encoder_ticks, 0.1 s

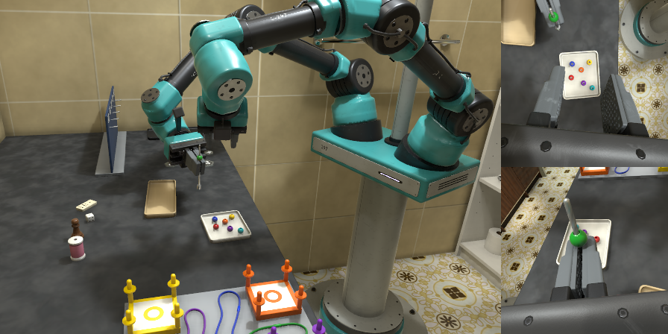R joints -4 62 65 62 65 61, 739 4 120, 2 96 -28, 100 -3 -2, 2. L joints -9 56 51 14 88 70, 740 112 227, -28 -50 -82, -87 49 0, 39. Camera 1158 819 516, -53 -75 -40, -83 56 4
2006,2759,2790,2755,2787,2744,2,1945,2685,2630,2203,3044,2848,39

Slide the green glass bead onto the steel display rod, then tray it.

1992,2742,2796,2663,2722,2827,0,1974,2669,2612,2194,3086,2825,41
